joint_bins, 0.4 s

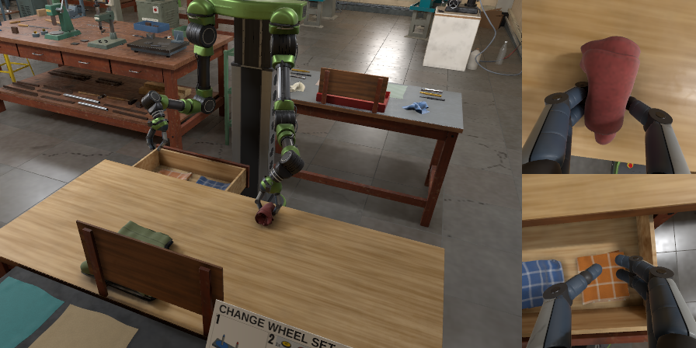R joints 23 -5 119 47 -103 74, 489 -281 862, 44 -1 -90, -1 -100 1, 18, tips 0 -19 145, 12 17 146, -12 17 147. L joints 24 34 59 45 -87 60, 717 400 823, 43 4 -90, 6 -100 -1, 16, tips 0 16 145, 12 -17 147, -12 -17 146. Torso joints 593. Base. Camera 1963 831 1832, -80 -30 -53, -37 93 3

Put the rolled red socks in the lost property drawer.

128 128 128 128 128 128 37 128 128 128 128 128 128 128 128 128 128 128 131 128 126 130 0 128 124 126 128 131 127 128 131 127 128 128 128 128
